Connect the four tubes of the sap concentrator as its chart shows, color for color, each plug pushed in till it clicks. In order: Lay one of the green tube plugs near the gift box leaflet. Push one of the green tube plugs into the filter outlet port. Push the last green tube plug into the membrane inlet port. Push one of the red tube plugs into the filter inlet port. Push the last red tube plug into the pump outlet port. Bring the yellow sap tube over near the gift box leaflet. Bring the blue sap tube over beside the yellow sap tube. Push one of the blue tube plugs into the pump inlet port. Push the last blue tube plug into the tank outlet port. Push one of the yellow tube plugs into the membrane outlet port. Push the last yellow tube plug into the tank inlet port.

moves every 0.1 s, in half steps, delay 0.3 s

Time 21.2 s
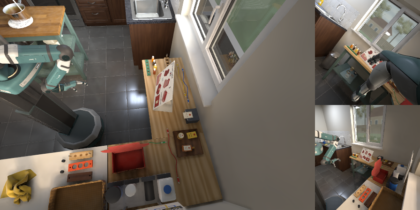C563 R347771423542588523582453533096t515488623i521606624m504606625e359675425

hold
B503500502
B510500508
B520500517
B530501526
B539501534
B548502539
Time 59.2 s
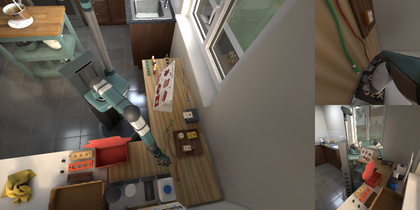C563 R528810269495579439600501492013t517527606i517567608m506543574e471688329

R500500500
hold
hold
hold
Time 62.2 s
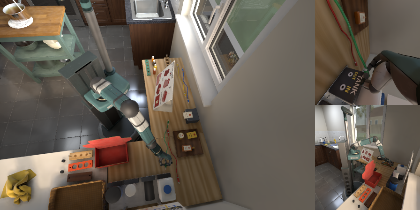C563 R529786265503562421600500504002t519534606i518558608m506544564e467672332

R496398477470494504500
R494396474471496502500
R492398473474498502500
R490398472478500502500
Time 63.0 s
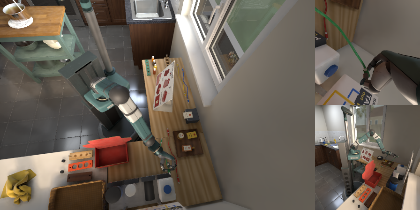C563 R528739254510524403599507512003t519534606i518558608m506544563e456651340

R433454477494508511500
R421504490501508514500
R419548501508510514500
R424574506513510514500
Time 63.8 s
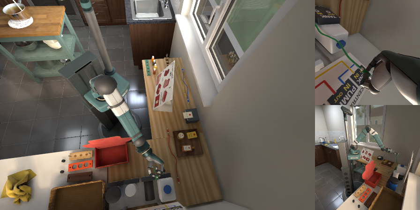C563 R504731248499520402598522503003t519533607i518558608m506545563e444642341

R427580508516510513500
R427580508518510512500
R428580506518510512500
R430582503518510512500
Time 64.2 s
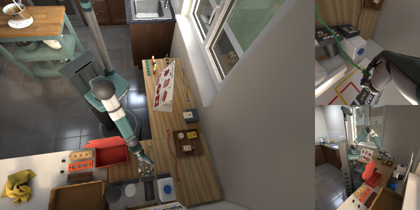C563 R488749251489531405595531499003t518533607i518558608m506545562e443645336

R433584502518510512500
R434584500521512512500
R435586498524512511500
R437586495524512511500
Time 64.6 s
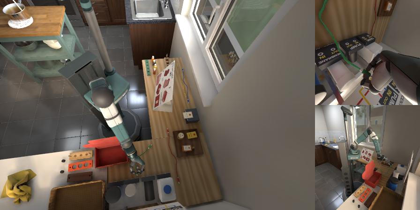C563 R473767252479541411592540497003t517534607i518558608m506545562e441651328

R438588496522510510500
R438588496524512511500
R438586493524512511500
R431576489525508514500
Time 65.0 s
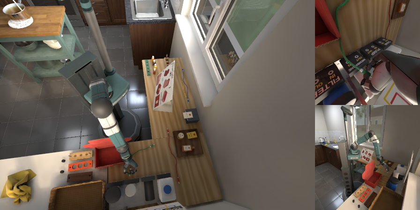C563 R459787252468553422588548497003t517534607i518558608m506545562e439661319

R423566487526506515500
R422546484524502515500
R426530484522498514500
R441516486517496511500
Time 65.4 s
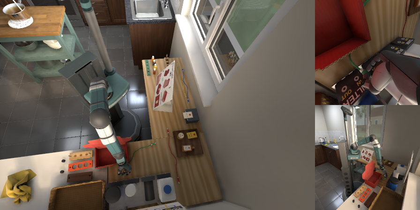C563 R444805250458563435583556500003t517534607i518558608m506545562e433673311

R456510489511498509500
R476504494507498504500
hold
R498500499500500500500
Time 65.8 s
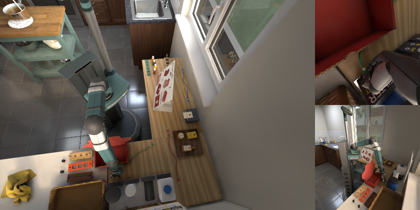C563 R430811248452567443577563510003t518533607i518558608m506545562e426677308

hold
hold
hold
hold
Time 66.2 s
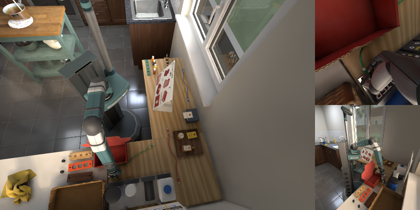C563 R428812247451568445576564511003t518533607i518558608m506545562e426677308

R500498500502500501500
R503496499506500501500
R504496497512500502500
R505496496516498504500
R505496496516498504500
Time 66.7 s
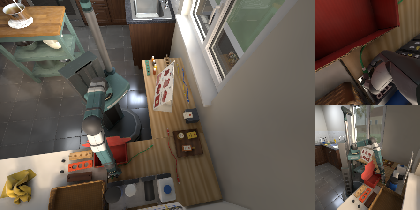C563 R428812247451568445576564512003t518533607i518558608m506545562e426677308

R505496496511500501500
R502498492
R501498489
R501498489
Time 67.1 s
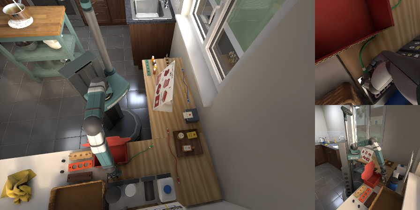C563 R428811247450573452575564519003t518533607i518558608m506545562e426678307

R501498489
R501500489
R501500489
R501498489
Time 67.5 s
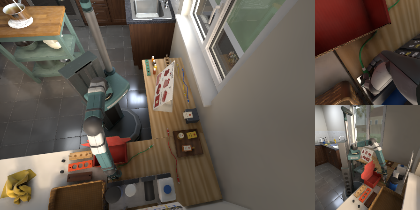C563 R429811245450573453575564520003t518534607i518558608m506545562e426679307

hold
R500500496
Rt501508497i501493497
hold
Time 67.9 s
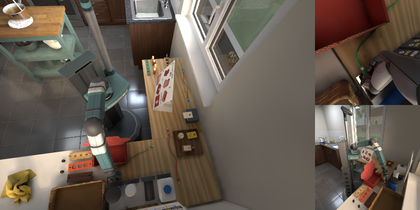C563 R429810243450573453575564519001t518534606i519556607m506545562e426679307

Rt500500503i500500503m500498512
Rt500502503
Rt500503502i500500502
Rt500500499i500499500m500500502
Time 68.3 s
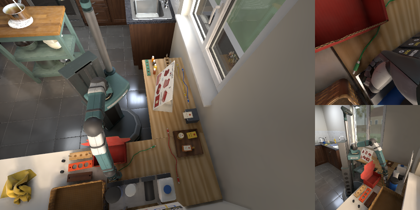C563 R429810243450573453575564519000t518540604i520551605m506545563e426680307

R499498513497510496500t501498499i500501500m500500501
R499498531493522492500t500494500i499506500
R499498531487538486500t500491501i498511500
R501500523484550480500t500491502i498511500
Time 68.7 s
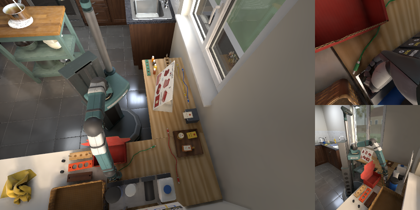C563 R429810243450573453575564519000t517540607i519552608m506543574e426679307

R501502514482556474500t500494501
R501502510481556471500t500498499
R501504507482556470500
R499504506482556467500
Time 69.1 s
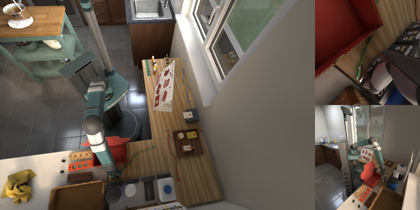C563 R429810249446575462583554488008t517531608i518563608m506543574e426675308

R499508506483554465500
R499510506484552464500
R498520504484550464500
R497530501485546464500
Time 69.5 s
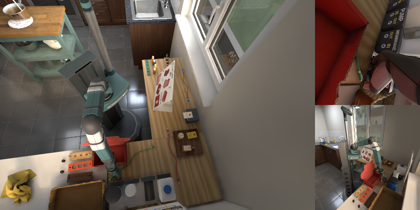C563 R429812251452583474580530447009t517530606i517565608m506543574e424675308

R500536500489532474500
R500536500493514487500
R495526504497504496500
R491510509498502499500
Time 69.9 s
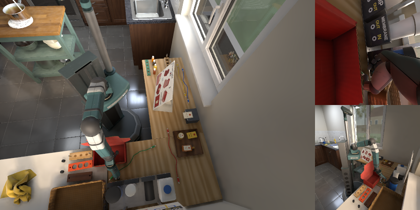C563 R429817252467592479560504420009t517530606i517565608m506543574e423682306

R490500510500502500500
R487500511500502500500
R485502506
R485500498498500504500
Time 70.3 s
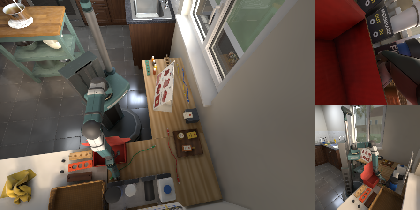C563 R428821253469593478556500417009t517530606i517565608m506543574e422685305

R483500493
R483502489498498504500
R486500488497498505500
R488500489t500502500i500498500
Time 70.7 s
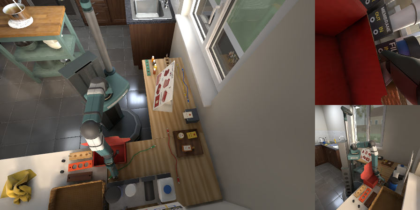C563 R425821254468592478556500417009t517530606i517565608m506543574e420685304

R491502491498498504500t500505500i500495500
R496502495
R498502499500500500500i500495500
Ri500495500
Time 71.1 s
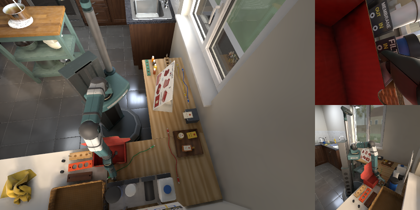C563 R422821251466591476557500418008t517531606i518563608m506543574e419686304

Rt500498500i500499500
Rt501501498i501497498m500500498
Rt501506496i501494496m500500497
Rt501509495i501492496m500500497
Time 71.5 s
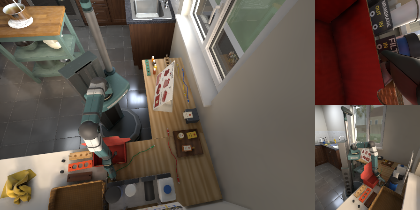C563 R422821251465591476557500418002t517534607i518559608m506543574e419686304

Rt501505498i501495498m500500497
Rm500500497
R500494500501498503500t500502500i500497500m500500497
R503476499502490508500m500500497
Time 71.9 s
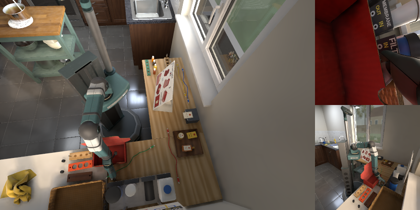C563 R422821251465591476557500418000t518537604i519556606m507543571e419686304

R507462499507482516500t500503499i500496499m500500497
R511466501512470523500m500500497
R511476501516462529500t501504499m500500497
R510484499518454533500
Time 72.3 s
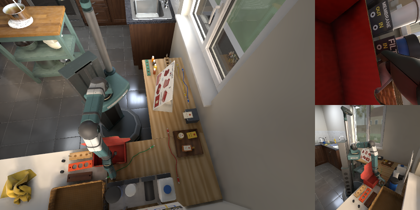C563 R422818251463589475561504421000t518536605i519556607m507543567e420681305

R510488499520450534500m500501498
R510492499518448533500i501495498
R511494497518448530500
R509498496519448529500
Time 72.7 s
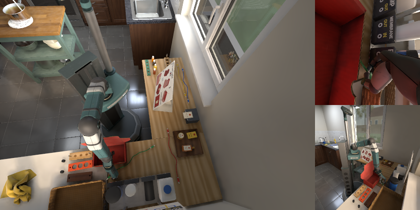C563 R424813251451583473578528444000t518536605i519556607m507543564e422676307

R509500496519450527500
R508500493518454521500
R508500493514462517500
R506502494509472512500
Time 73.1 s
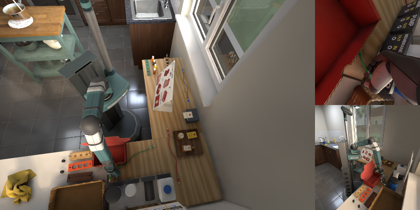C563 R426812250446575463584552482000t518536606i519555607m507544563e424676308

R502502496507482508500
R502500496503490504500t499506497i501494497m500501500
Rt499507497i501493497
Rt499509496i501492496
